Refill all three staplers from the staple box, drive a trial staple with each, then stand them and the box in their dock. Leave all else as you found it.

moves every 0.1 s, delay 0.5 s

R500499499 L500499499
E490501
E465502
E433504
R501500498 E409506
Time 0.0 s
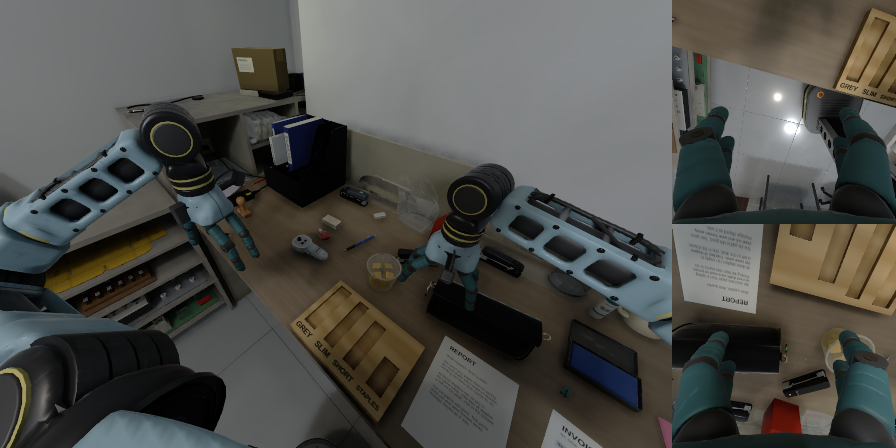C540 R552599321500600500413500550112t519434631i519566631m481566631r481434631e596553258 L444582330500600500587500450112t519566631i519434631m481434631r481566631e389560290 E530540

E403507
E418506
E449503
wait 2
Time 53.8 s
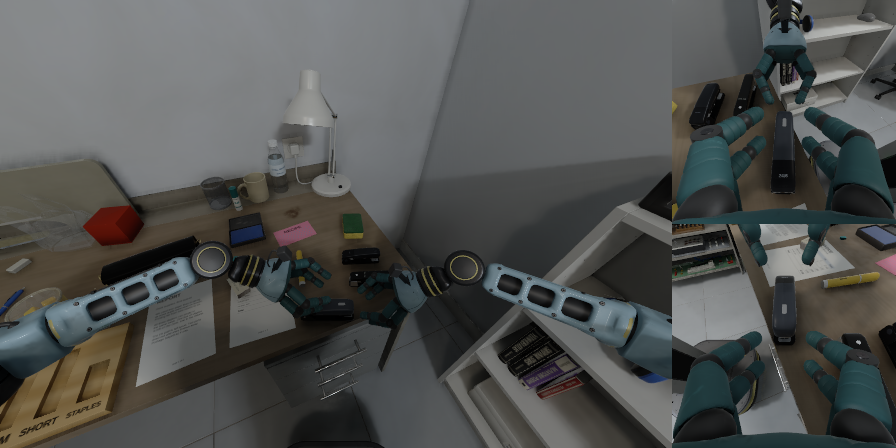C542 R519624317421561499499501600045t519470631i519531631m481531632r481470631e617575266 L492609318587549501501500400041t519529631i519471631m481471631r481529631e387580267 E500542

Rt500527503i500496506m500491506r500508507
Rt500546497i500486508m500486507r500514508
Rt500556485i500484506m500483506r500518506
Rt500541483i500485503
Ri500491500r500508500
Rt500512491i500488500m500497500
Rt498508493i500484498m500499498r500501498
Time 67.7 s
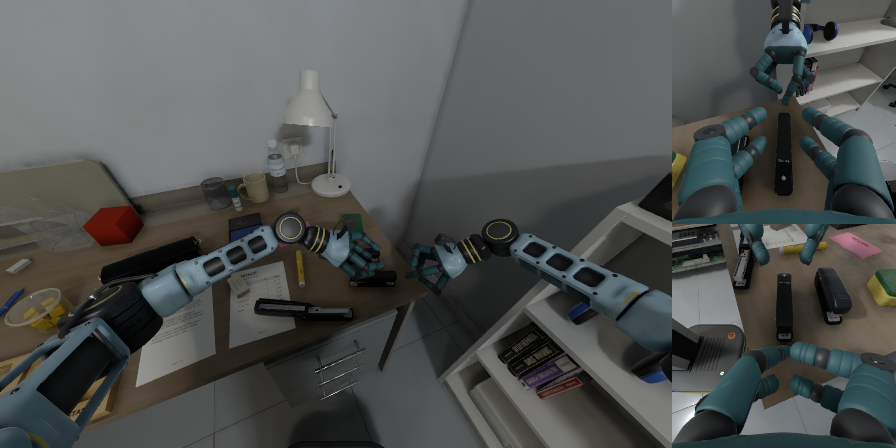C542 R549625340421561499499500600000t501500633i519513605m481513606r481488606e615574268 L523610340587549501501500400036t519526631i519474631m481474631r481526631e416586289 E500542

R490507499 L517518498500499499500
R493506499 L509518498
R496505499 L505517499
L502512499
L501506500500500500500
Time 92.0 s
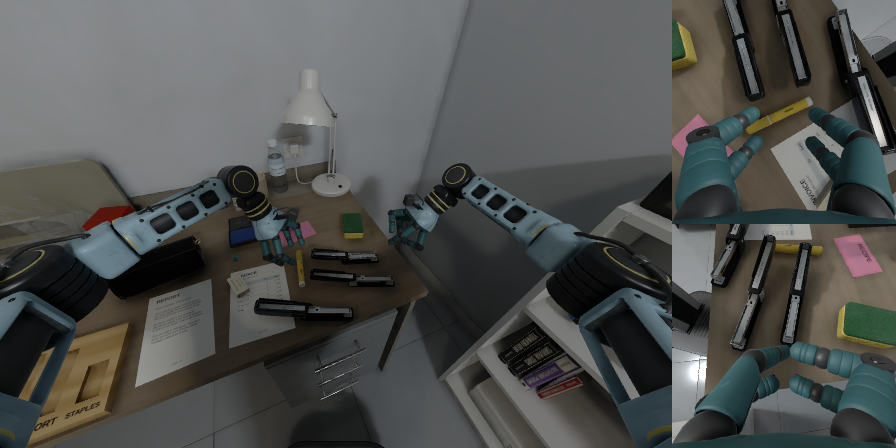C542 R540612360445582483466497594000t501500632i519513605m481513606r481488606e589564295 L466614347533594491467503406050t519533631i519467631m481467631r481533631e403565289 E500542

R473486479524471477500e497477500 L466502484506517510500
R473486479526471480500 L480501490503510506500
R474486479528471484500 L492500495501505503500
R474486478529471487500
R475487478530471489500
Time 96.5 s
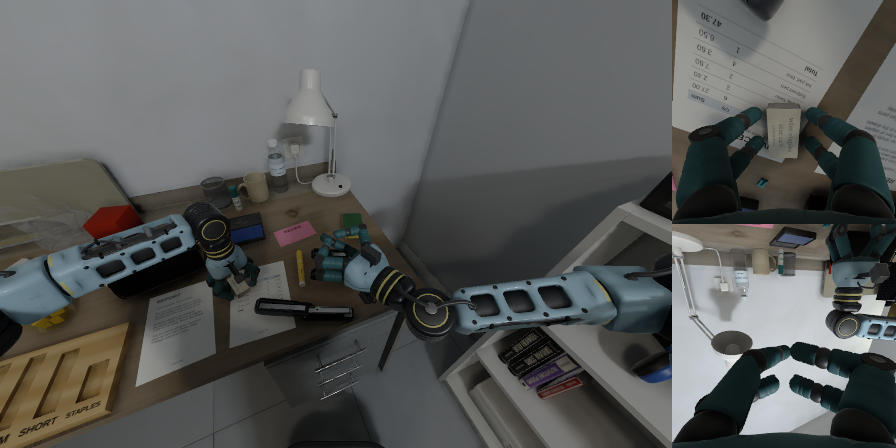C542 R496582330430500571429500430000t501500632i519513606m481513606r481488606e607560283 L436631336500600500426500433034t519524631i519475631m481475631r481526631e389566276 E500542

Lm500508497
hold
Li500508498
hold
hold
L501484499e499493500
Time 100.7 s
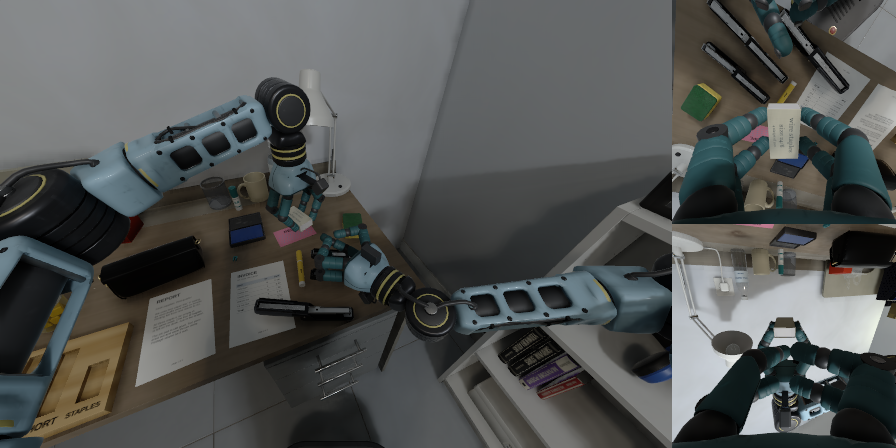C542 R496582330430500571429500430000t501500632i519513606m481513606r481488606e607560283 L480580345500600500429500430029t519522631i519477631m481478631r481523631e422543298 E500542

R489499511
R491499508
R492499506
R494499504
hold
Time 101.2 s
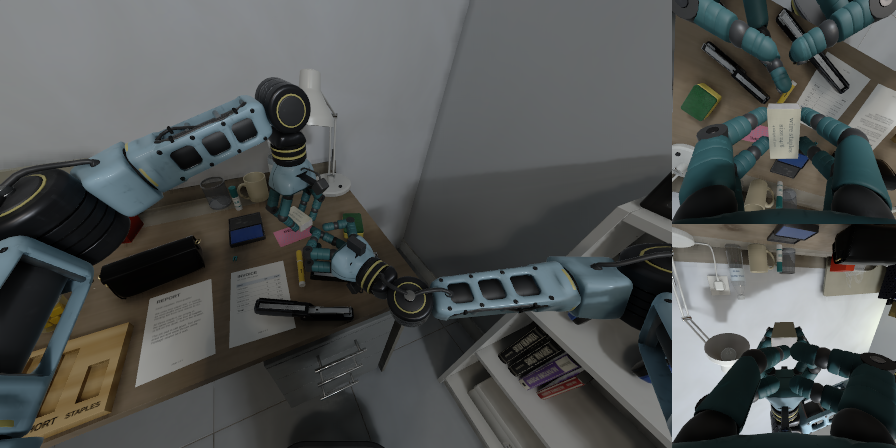C542 R489582336429498570430500429000t501500632i519513606m481513606r481488606e601562288 L480580345500600500429500430029t519522631i519477631m481478631r481523631e422543298 E500542

hold
Lm500507498
hold
hold
R507500492e506497496 L492500507
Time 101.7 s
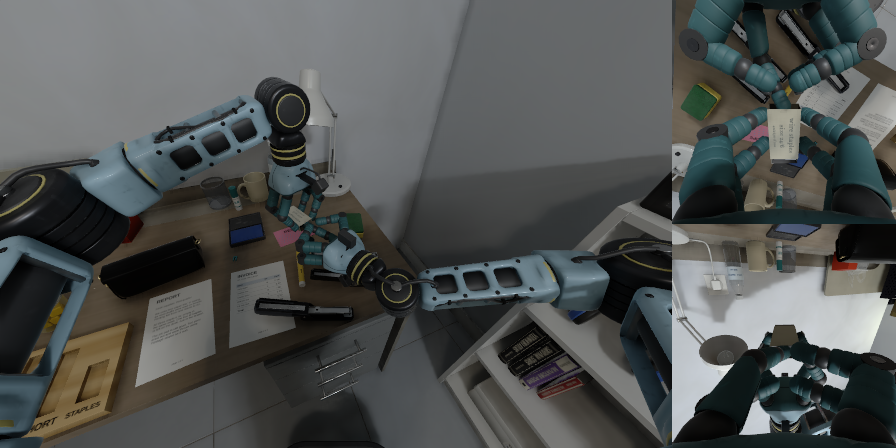C542 R486582339429498570430500429000t501501632i519513606m481513606r481488606e598562290 L480580345500600500429500430029t519522631i519477631m481478631r481523631e422543298 E500542

R515499485 L483500515501501500500
R518497485495503498500 L477503517508505502500
R516493491488506497500 L476506513515509505500
R510490500481509494500 L478509507523513507500
R506488506477510493500 L480510502527516508500
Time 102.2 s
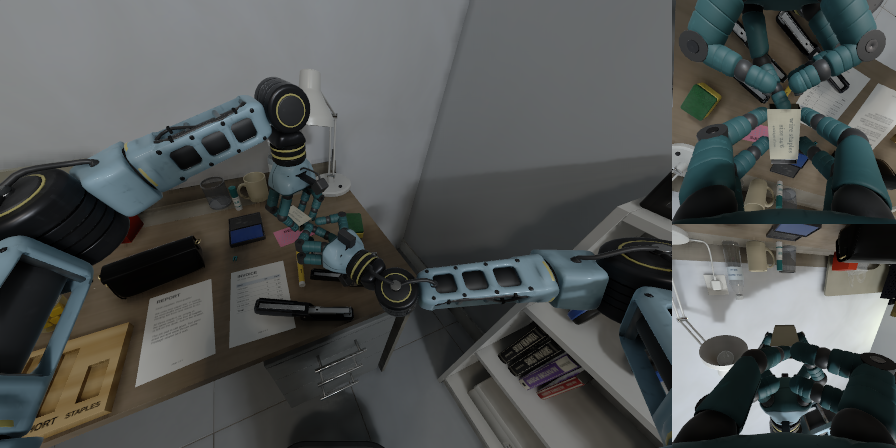C542 R487582338429498570430500429000t501500632i519513606m481513606r481488606e598562290 L479580346500600500429500430029t519522631i519477631m481478631r481523631e422543298 E500542

R506485506475511492500 L481512500529517509500e463503481
R508484502474512491500 L482512499529517509500
R511484498474513491500e489447496 L482513499529517509500
R512485497473513491500 L484513498528517509500
R511485499473512491500 L492512496528517509500
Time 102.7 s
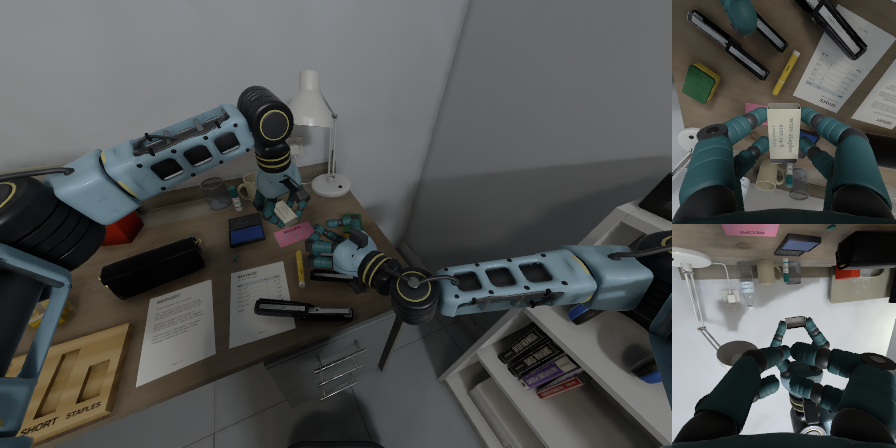C542 R493580337436515575423491436000t501500632i519513606m481513606r481488606e602553288 L470583351494597524420510441029t519522631i519477631m481478631r481523631e411545295 E500542

R510486501473512492500 L504509494528518509500
R509486502473512492500 L525505490528517509500
R509486503473513492500 L543502486527517509500
R509486504473513492500 L556499484526516508500
R509486504473512492500 L561497484525515507500e537508527
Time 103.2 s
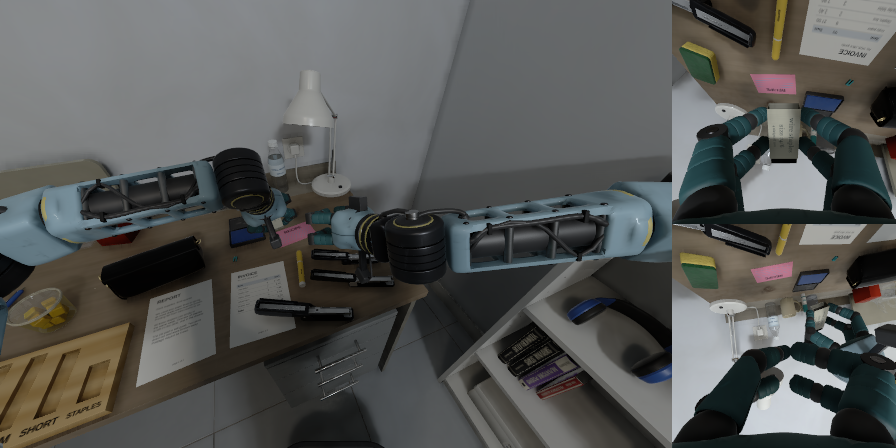C542 R498574338456555571411480459000t501500632i519513606m481513606r481488606e598532286 L463589353494573568405517474029t519522631i519477631m481478631r481523631e397548285 E500542

R508486504473512492500 L562497484524514507500e543508528
R508486504473512492500 L560497484523514507500e545508526
R508486504474512492500 L550497486520512506500e540507520
R508487504474512492500 L538498489515509504500e532504514
R507487504475512492500 L523498492509506502500
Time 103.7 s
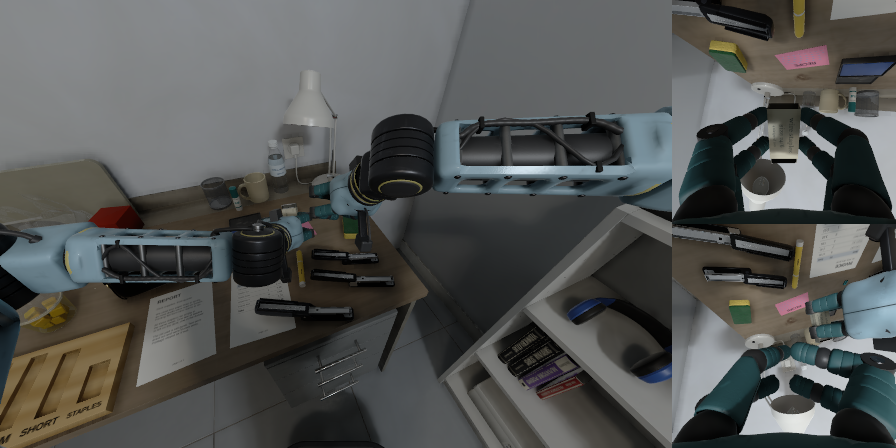C542 R503569340476584549403481485000t501500632i519513606m481513606r481488606e589523287 L483589348506542591400509503029t519522631i519477631m481478631r481523631e402553290 E500542

R507488504476511492500
R506489504479509493500
R505492503484507495500
R503495501491505497500
hold
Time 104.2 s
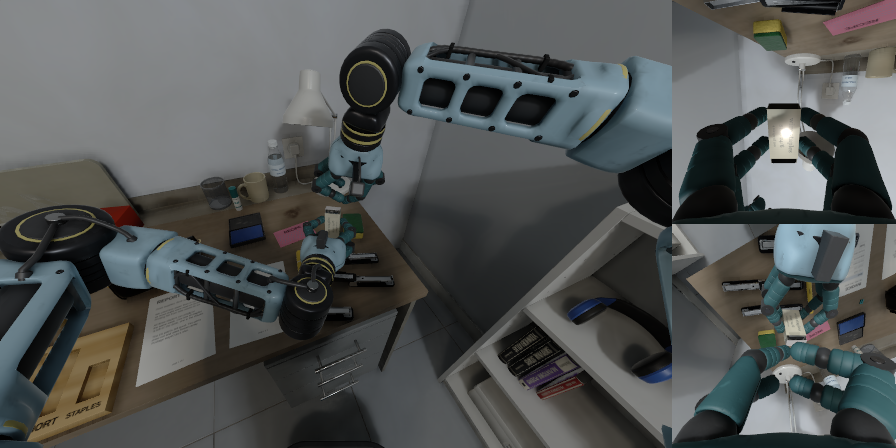C542 R506563341493599515401491509000t501500632i519513605m481513606r481488606e575521291 L501588343517520596402499518029t519522631i519477631m481478631r481523631e418555298 E500542

hold
hold
hold
Rr500499500
Rt503490503i500505508m500505508r500494508
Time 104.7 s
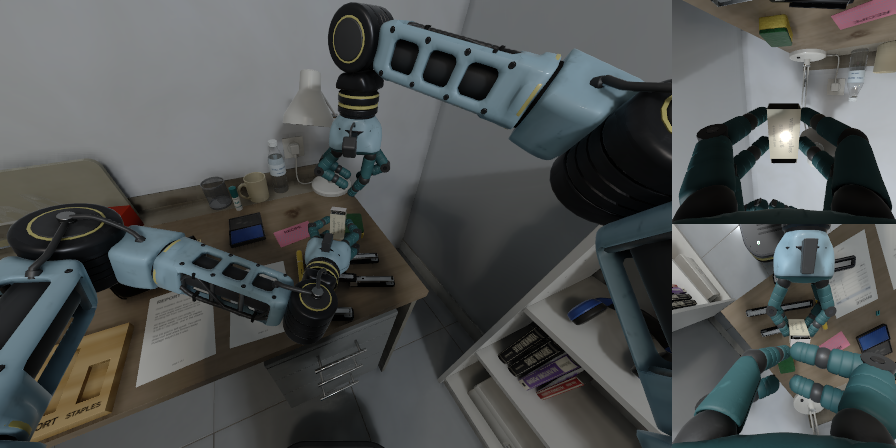C542 R508560342499600497402499518000t501500632i519513605m481513606r481488606e565522294 L501588343518519596402499519029t519522631i519477631m481478631r481523631e419555298 E500542

Rt507470507i500521522m500521522r500479522 L500500499
Rt511450503i500540525m500541525r500459525
Rt513452497i500546516m500546516r500454516
Rt508465493
Rt505480494i500518500m500518500r500482500
Rt503491496
hold
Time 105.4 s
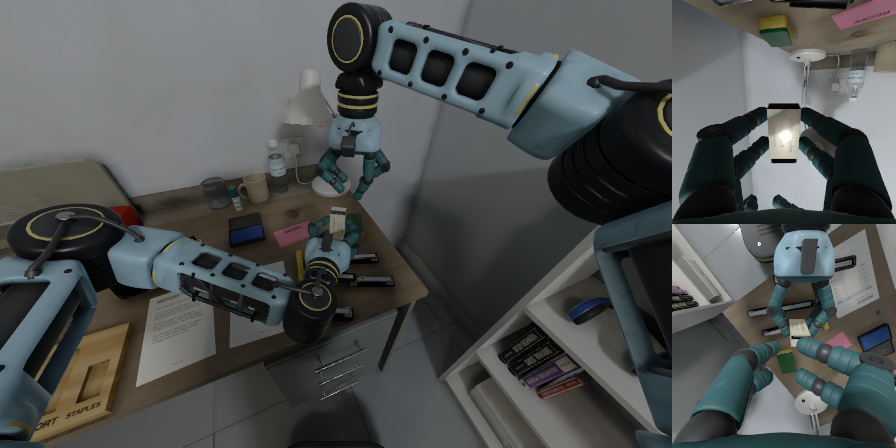C542 R508560342499600497402500518045t508471639i519532626m481532626r481468626e565522294 L501588343518519596402499519029t519522631i519477631m481478631r481523631e419555298 E500542

R500500499t502505500i500494500m500494500r500506500
R497504499t501512500i500488500m500488500r500512500
R495508499t500512500
R493510499t500511499i500490499m500490499r500510499
R492511499t500511499i500490499m500490499r500510499
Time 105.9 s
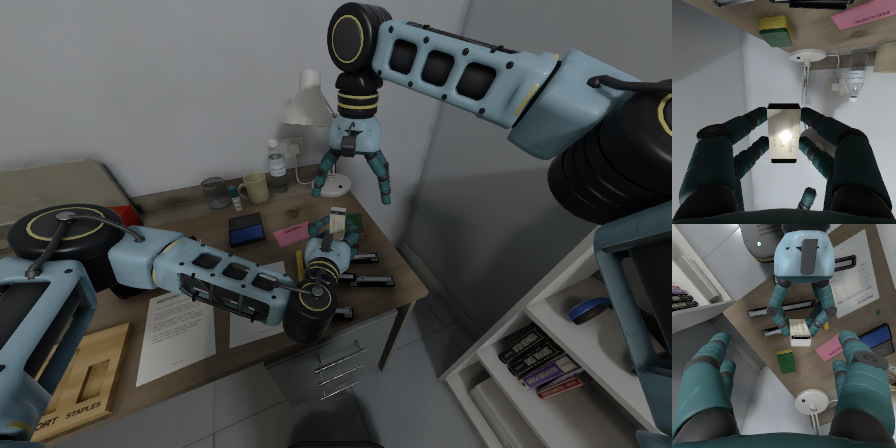C542 R508560342499600497402500518112t518435631i519566631m481566631r481434631e565522294 L501588343518519596402499519029t519522631i519477631m481478631r481523631e419555298 E500542

R492511498500500499500t500512500i500489500m500489500r500511500
R492511498t500513500i500488500m500488500r500512500e492502502
R492511498t500513500i500488500m500488500r500512500e493502501
R492511499t500505500i500488500m500489500r500511500
R492511499t500505500i500495500m500495500r500505500
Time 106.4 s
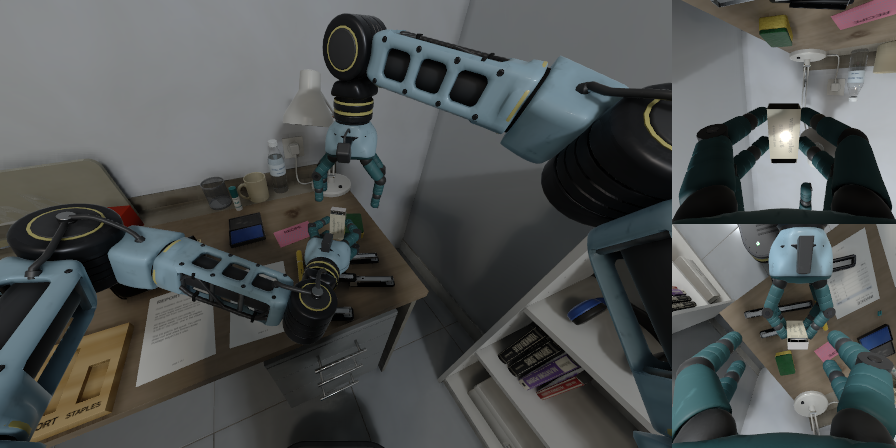C542 R506564342499600497402500518082t518452631i519550631m481551631r481449631e564523295 L501588343518519596402499519029t519522631i519477631m481478631r481523631e419555298 E500542

R493510499499500500500i500495500m500495500r500505500
R495506499t500502500
Rt500508499i500486498m500486498r500514498
Rt500504500i500494499m500494499r500506499
Rt500499500i500501500m500501500r500499500
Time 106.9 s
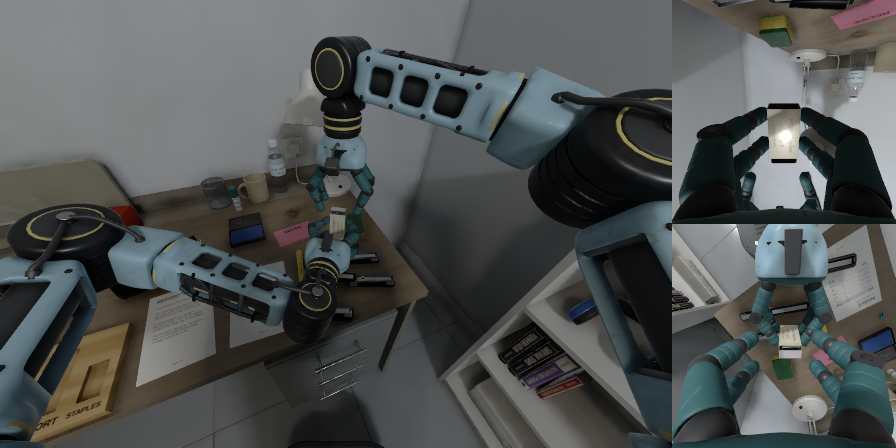C542 R502569342500600497402501518052t518467631i519535631m481535631r481465631e561525295 L501588343518519596402499519029t519522631i519477631m481478631r481523631e419555299 E500542

hold
hold
Rm500501500r500499500
hold
hold
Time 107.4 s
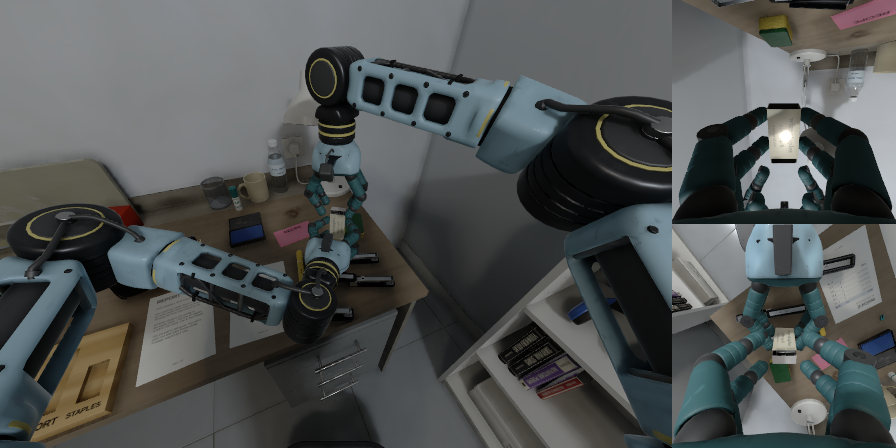C542 R501570342500600496402501518039t518472631i519527630m481527630r481473630e560526296 L501588343518519596402499519029t519522631i519477631m481478631r481523631e419555298 E500542

R501506499
R501511499501501501500
R501514499
R501513500
R500509499
hold
R500501499
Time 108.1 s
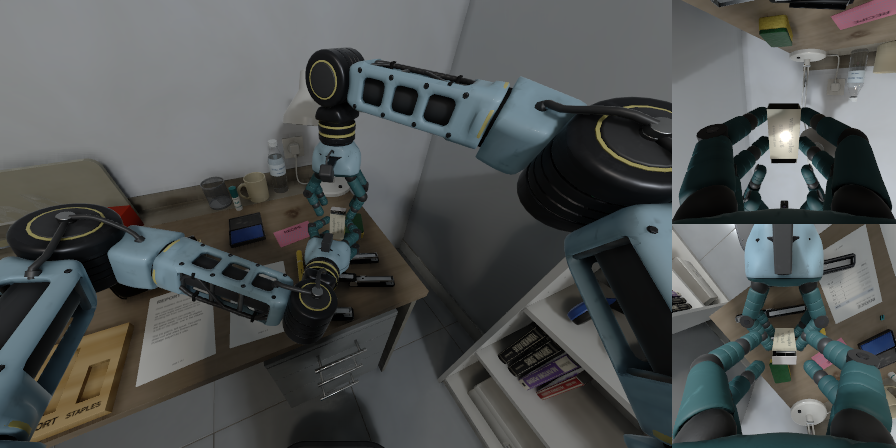C542 R501572342500600496402501518045t518470631i519531631m481530631r481470631e560526296 L501588343518519596402499519029t519522631i519477631m481478631r481523631e419555299 E500542

hold
hold
Rm500494500r500506500
hold
Rm500494500r500506500
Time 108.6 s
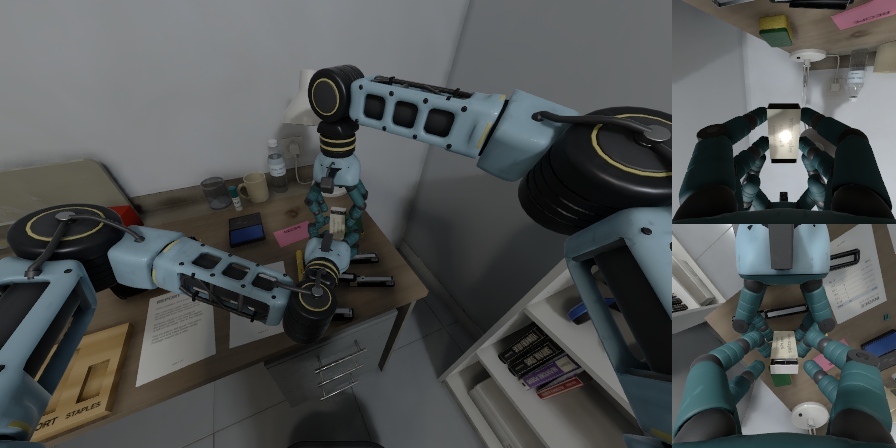C542 R501576342499600497402500519045t518470631i519531631m481530631r481470631e561528297 L501588343518519596402499519029t519522631i519477631m481478631r481523631e419555298 E500542

Rm500494500r500506500
Rm500494500r500506500 Lt500494498i500509497m500507499
Rm500494500r500506500
Rm500494500r500506500
Rm500493500r500507500
Rm500492499r500508499
Rm500491498r500510498
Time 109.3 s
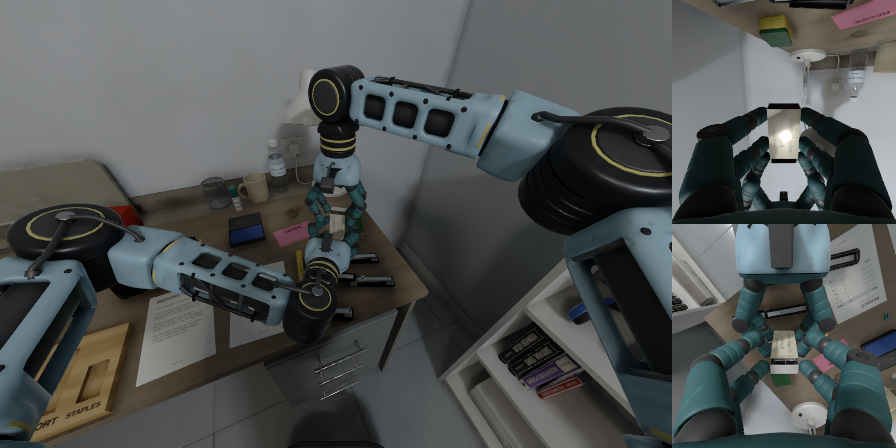C542 R501576342499600497402500519045t518470631i519531631m481523631r481477631e561528297 L501588343518519596402499519029t519522631i519477631m481478631r481523631e419555298 E500542

Rm500489497r500511497
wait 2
R500493500
R501486501
R501480502
R501479502
R501480502
R501481502e491493496
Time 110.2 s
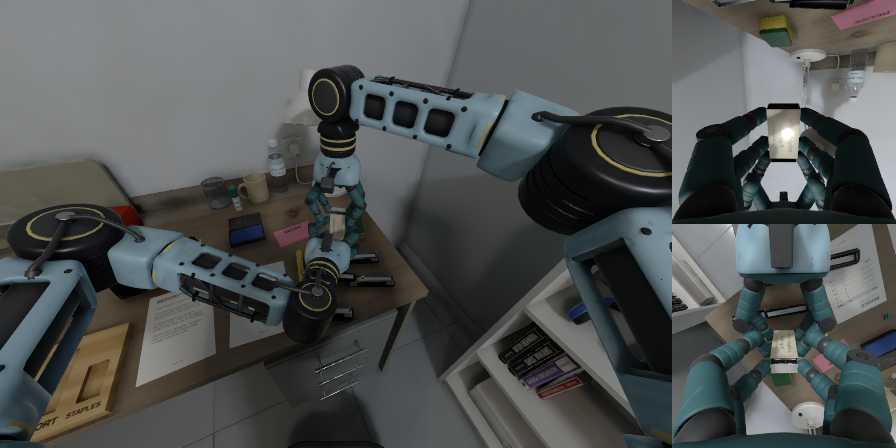C542 R501575342499600497402500519045t518470631i519531631m481522632r481478632e561528297 L501588343518519596402499519028t519522630i519477631m481477631r481522631e419555298 E500542

R501484501
R501487500
R500491500
R500493500
R500495500
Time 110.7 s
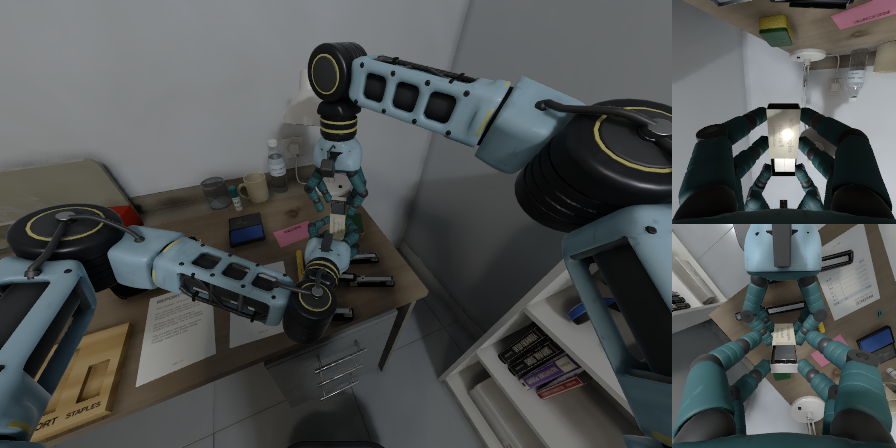C542 R501567344499600496402500519045t518470631i519531631m481522632r481478632e558525296 L501588343518519596402499519029t519522630i519477631m481477631r481522631e419555298 E500542

R501497499
hold
hold
hold
R500497499m500497499r500503499
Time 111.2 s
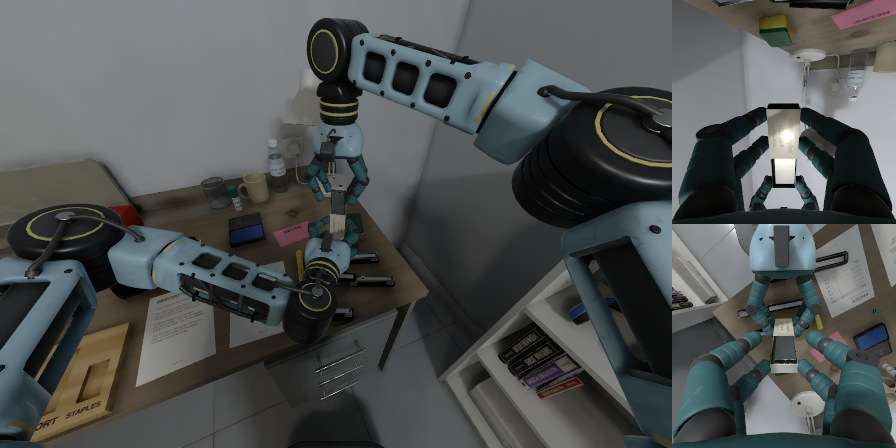C542 R501563344499600497402500519045t518470631i519531631m481522632r481478632e556524295 L501588343518519596402499519029t519522630i519477631m481477631r481522631e419555298 E500542

R500495499m500499500r500501500
R500492500502500500500t500502500i500498500m500499500r500501500
R501489500504500499500t500505500i500495500m500499500r500501500
R501489500508500498500t500504500i500496500
R501490499510500498500m500505499r500496499
R501494499508500499500m500506499r500494499
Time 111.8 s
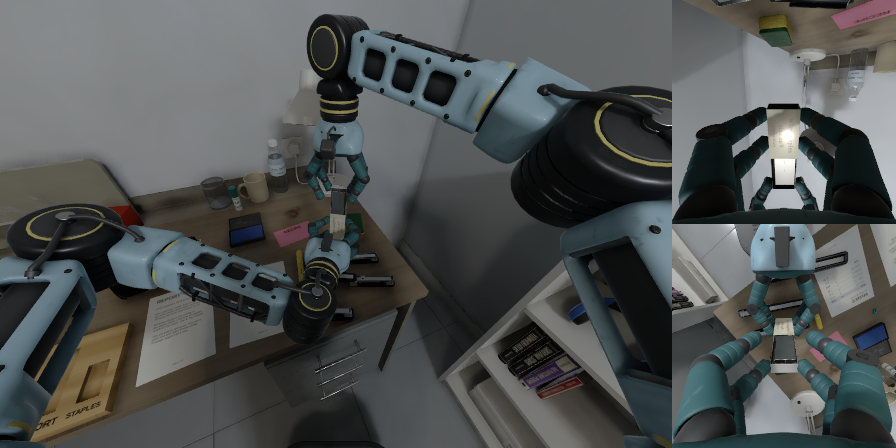C542 R501562345499600496402500519045t518470631i519531631m481523632r481477633e556524295 L501588343518519596402499519029t519522630i519477631m481477631r481522631e419555298 E500542

Rm500504499r500495499
R500499499r500498499
hold
hold
hold
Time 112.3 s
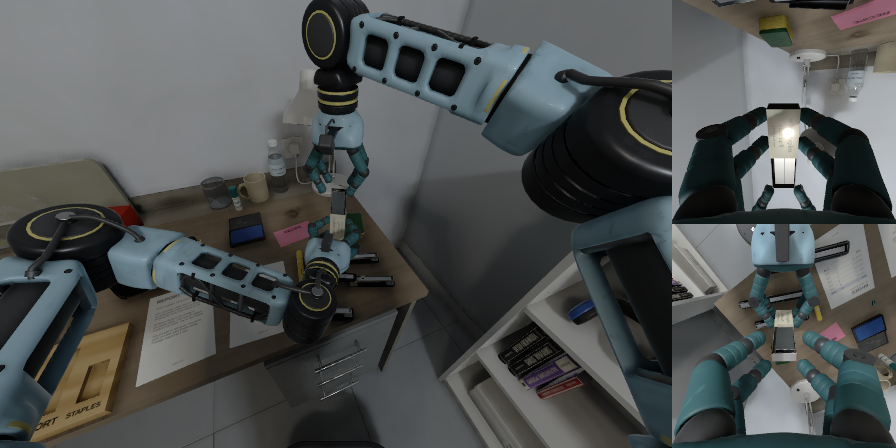C542 R502558345501600507402500519037t518474631i519527631m481525632r481475632e558520293 L501588343518519596402499519029t519522630i519477631m481477631r481522631e419555299 E500542

hold
R501501498508500498500t500504500i500495500m500494500r500505500
R501504498517500496500 Lt500495499m500509498
R501506497525500495500t500504500i500495500m500494499r500505500e520483489
R500507496530500494500t500504500i500495500m500494499r500505500e518480486
R500507496532500494500t500504500i500495500m500496500r500505500e514480484
R500508496532499494500t500502500i500499500m500499500r500501500
